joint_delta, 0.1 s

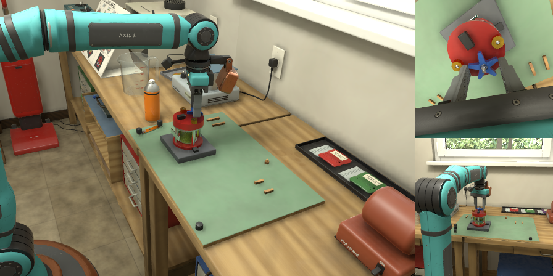R joints 23 -2 96 0 87 14, 589 -224 143, 0 0 -100, 60 80 0, 47. Camera -95 -883 621, 64 57 -52, 69 -72 6

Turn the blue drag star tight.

R501501500502501889490
